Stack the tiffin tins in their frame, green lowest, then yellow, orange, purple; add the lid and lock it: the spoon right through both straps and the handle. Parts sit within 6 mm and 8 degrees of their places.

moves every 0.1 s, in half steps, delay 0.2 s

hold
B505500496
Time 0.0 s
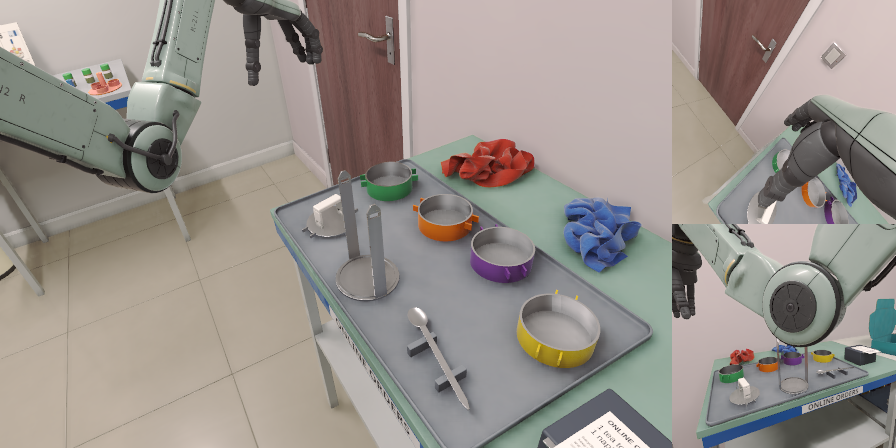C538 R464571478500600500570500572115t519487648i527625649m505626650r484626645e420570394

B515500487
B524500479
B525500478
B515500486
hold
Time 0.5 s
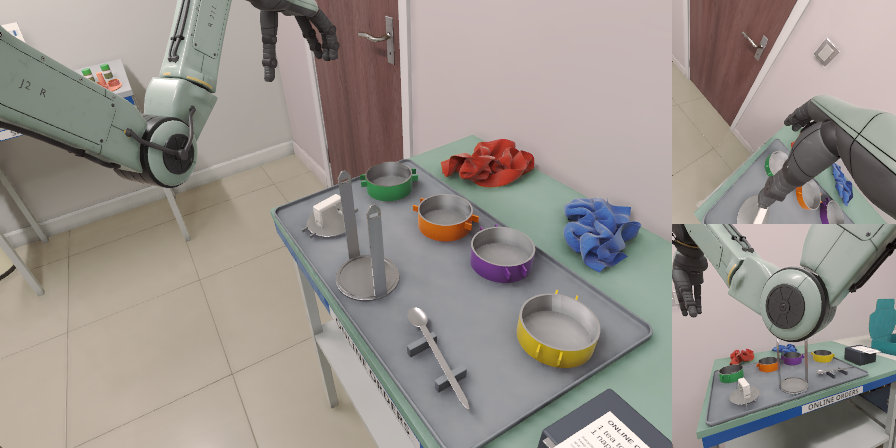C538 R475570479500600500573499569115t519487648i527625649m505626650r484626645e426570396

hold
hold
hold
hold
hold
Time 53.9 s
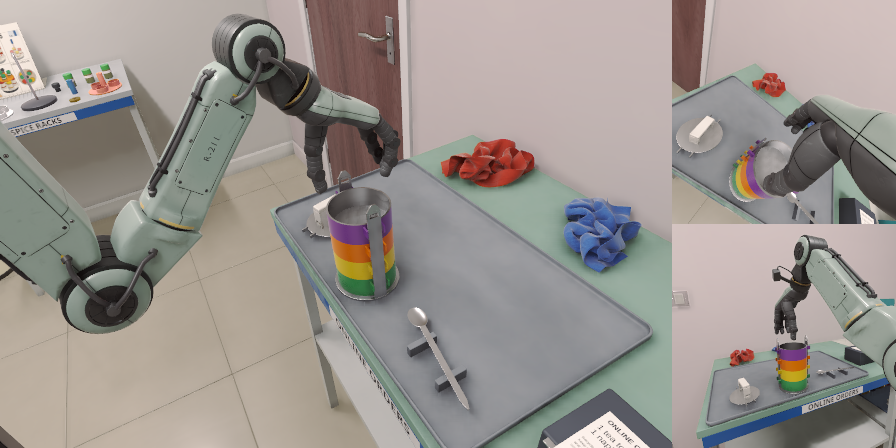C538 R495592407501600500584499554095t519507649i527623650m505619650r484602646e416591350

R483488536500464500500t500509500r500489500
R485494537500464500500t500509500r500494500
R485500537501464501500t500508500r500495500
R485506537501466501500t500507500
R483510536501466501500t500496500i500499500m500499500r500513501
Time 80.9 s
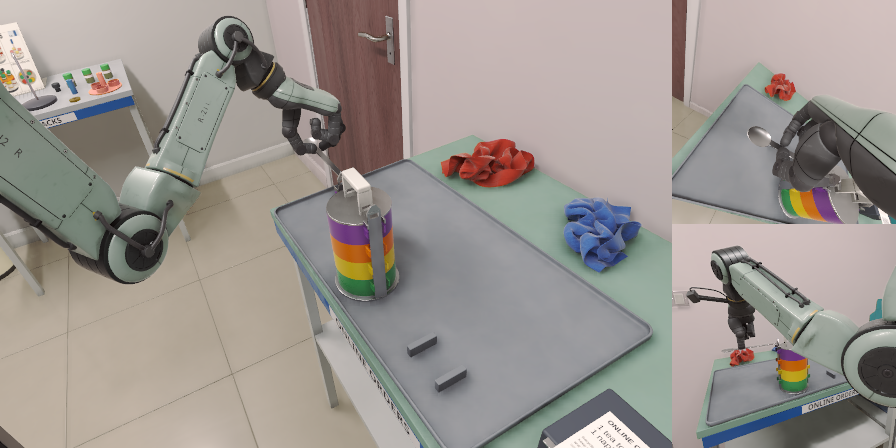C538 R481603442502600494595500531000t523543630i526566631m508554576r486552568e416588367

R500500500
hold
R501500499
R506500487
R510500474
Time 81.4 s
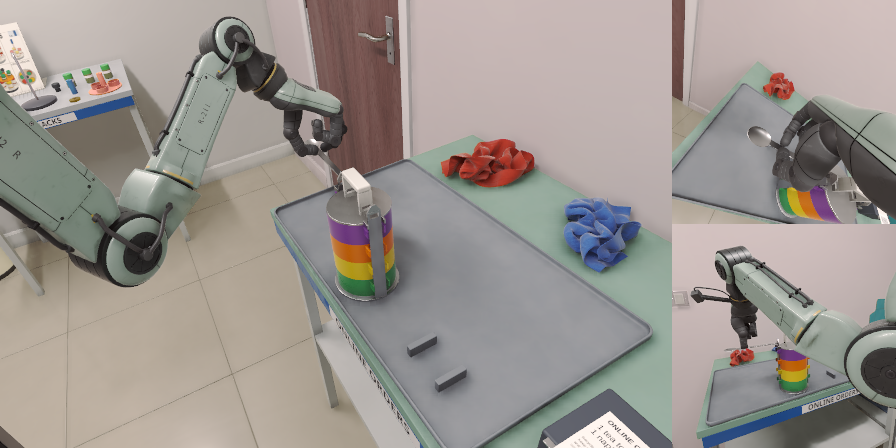C538 R482603441502600494595500531000t523543630i526566631m508554576r486552568e416588366

R513498465
R517500461
R517500461
R517500461
R517500461
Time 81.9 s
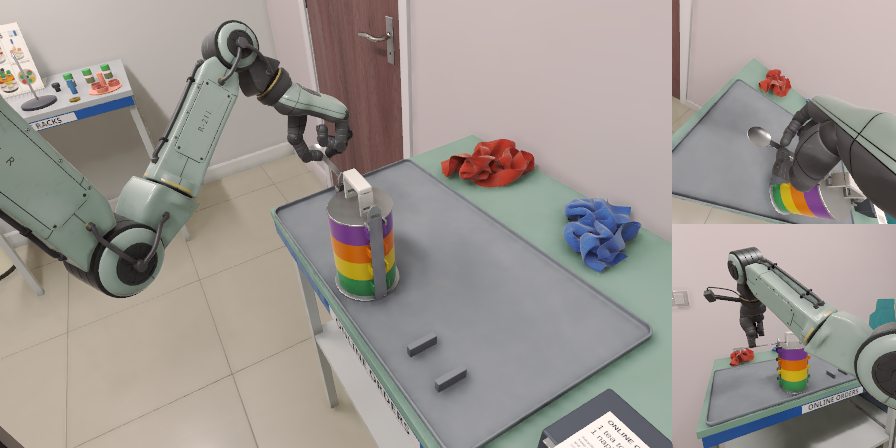C538 R485603434502600494595500531000t523543630i526566631m508554576r486552568e416589362

R515498463
R515500465t502509495i500494496
R513500471
R508500480
R505500488
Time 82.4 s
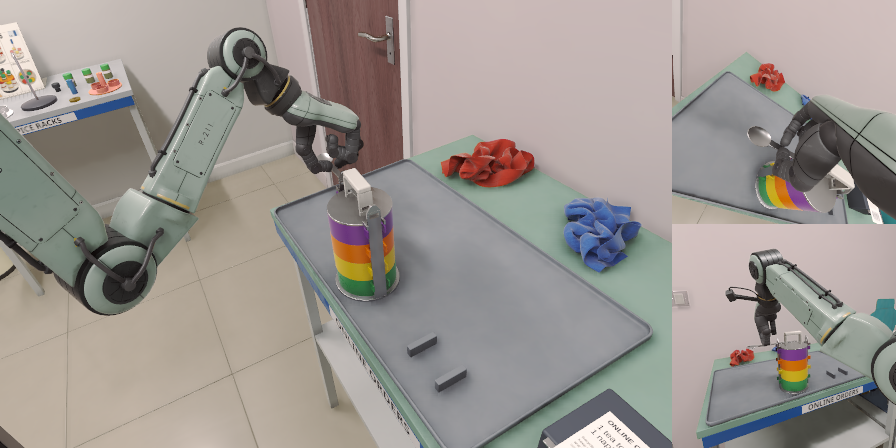C538 R489603424502600494595500531000t523543630i525566631m508554576r486552568e414591356

R503500494
hold
hold
Rt501507496i501495497
Rt500502499i500498499
Rt500499500i500501500
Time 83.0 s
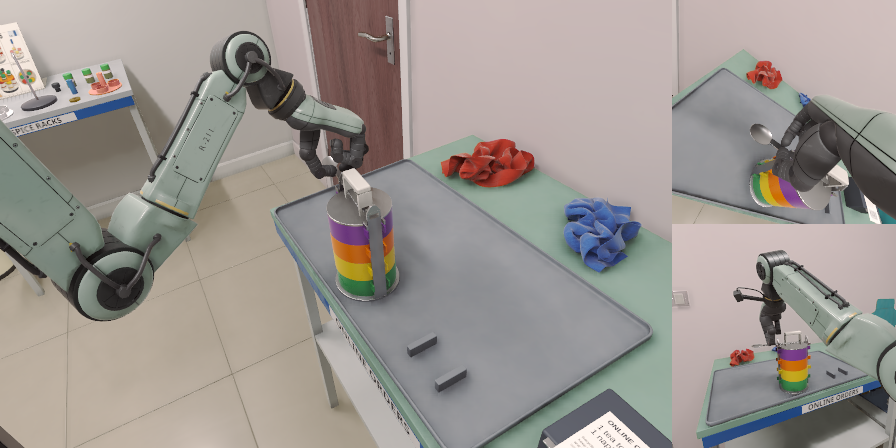C538 R491603420502600494595500531000t523543630i525566631m508554576r486552568e414591355

hold
Rt500498500
Rt499496500i499505500m500499506r500498505
Rt499498500m500499507r500497508
Rt499500499m500500507r500497508
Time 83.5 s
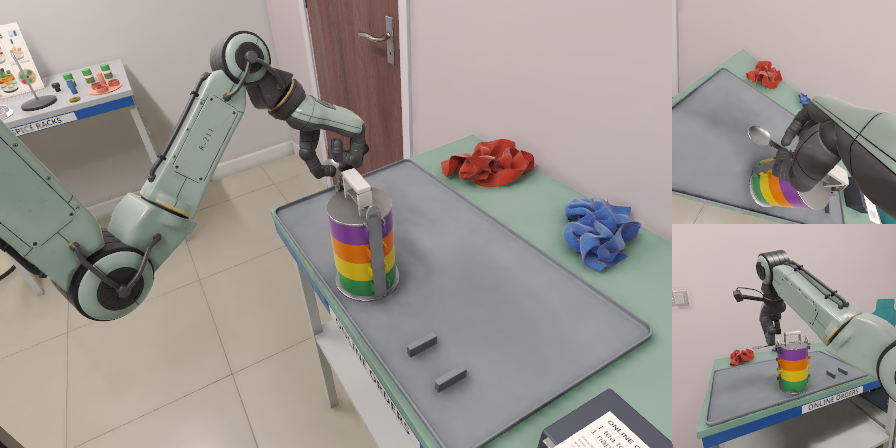C538 R490603420502600494595500531000t523542629i525567631m508554576r486552568e414591355

R499498501m500501505r500499506
R496492507m500501504r500500504
R494486516499500499500
R487488532494498497500m500500502
R481492548487496496500m500500502r500500501
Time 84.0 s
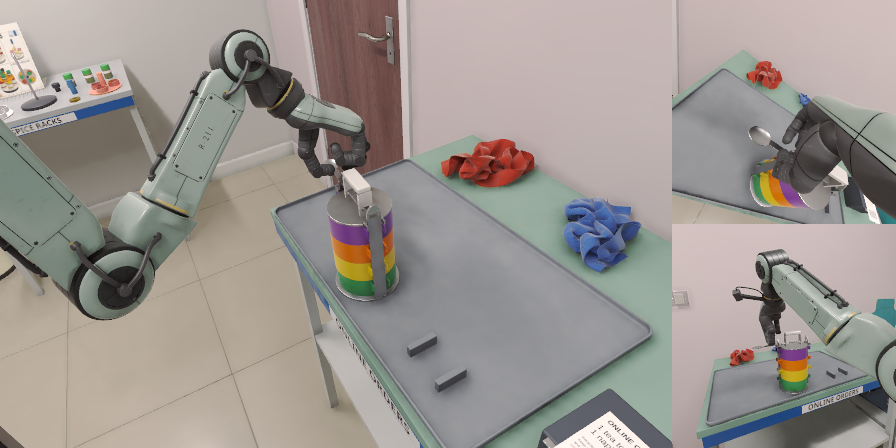C538 R490603421502600494595500531003t522540629i524572631m508554585r487549578e414591356

R476498556483494495500
R477504558483494495500m500499502
R480518549486496495500
R482528538488496495500
R490524520493496496500
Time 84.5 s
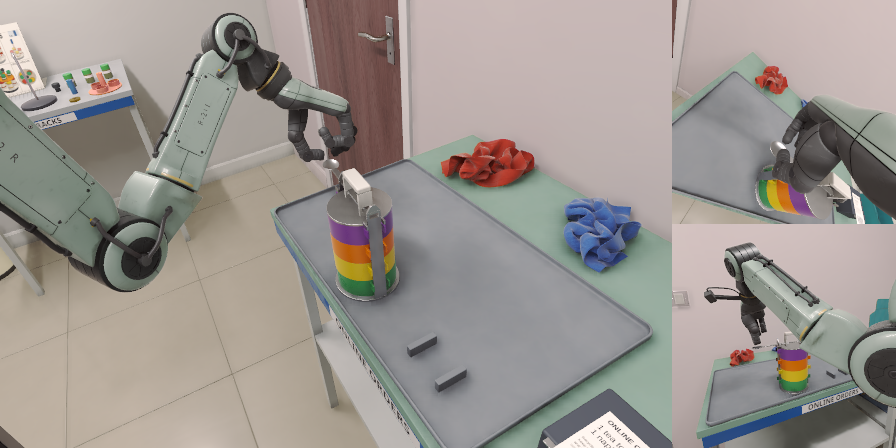C538 R485601433506598482594500535003t522540629i524572631m508553588r487549580e417588366

R496518504m500500501
R501510499
R501504499
hold
hold
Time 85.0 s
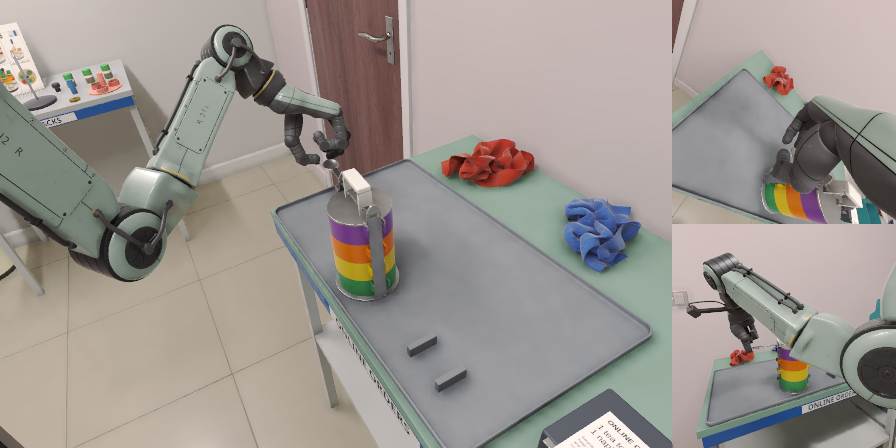C538 R483607438510597476593500537003t522540629i524572631m508553590r487549580e416588368

Rt500502500i500498500
Rt500505500i501496500
Rt500502499i500497498m500500499r500500499
Rt500500501i500499499m499500500r500499500
Rt500499500i500499500
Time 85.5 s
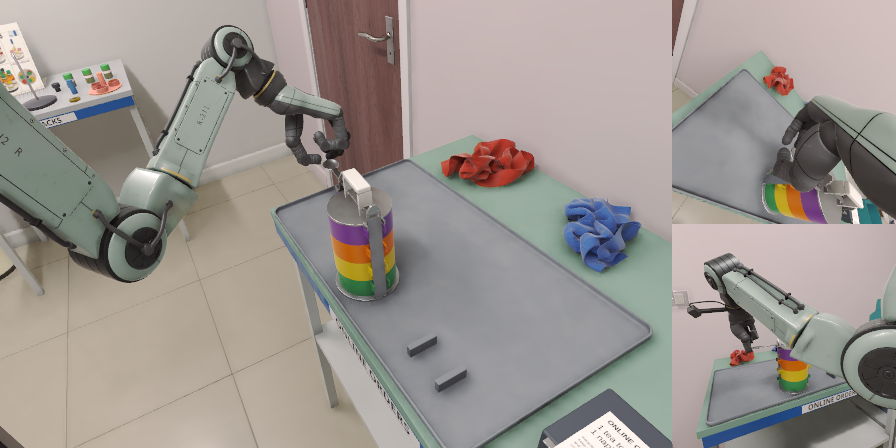C538 R483607438510597476593500537000t522544628i524569631m508553590r487549580e416588368

Rt500502499i500497499m500500499r500500499
Rt500501500i500500501m501500500r500501500
Rt500501500i500499500
Rt501503499i501497499m500500498r500500499
R501500496499500501500t500501500i500499500m499500500r500499500
R505500491i500501501
R506498487m500500502r500500501
R506498484
